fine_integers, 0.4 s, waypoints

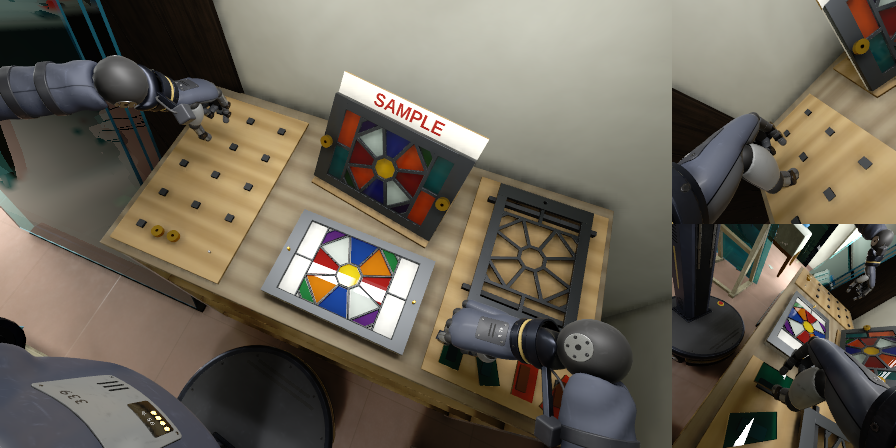R 432 -315 58, 0 0 -100, -15 99 0, 8, tips 15 31 124, 15 63 125, 7 45 63, -10 42 57, -22 41 51. L 550 304 113, 0 0 -100, -100 3 0, 25, tips 15 -19 124, 15 -75 126, 6 -43 74, -10 -40 66, -21 -39 59. Base. Camera 270 -194 708, 34 25 -91, 54 -84 -3
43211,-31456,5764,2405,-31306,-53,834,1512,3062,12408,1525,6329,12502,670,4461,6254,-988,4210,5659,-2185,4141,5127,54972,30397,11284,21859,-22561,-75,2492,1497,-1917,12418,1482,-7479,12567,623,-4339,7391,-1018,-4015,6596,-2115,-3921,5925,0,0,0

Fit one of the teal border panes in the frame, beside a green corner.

44500,-28841,7264,2544,-31283,-57,0,1606,4116,12122,1679,5334,12216,669,4464,6246,-1070,4278,5589,-2136,4108,5148,54980,30341,11268,21858,-22562,-73,2574,1508,-1925,12419,1474,-7479,12567,619,-4352,7416,-1025,-4070,6640,-2161,-3903,5926,1,1,11
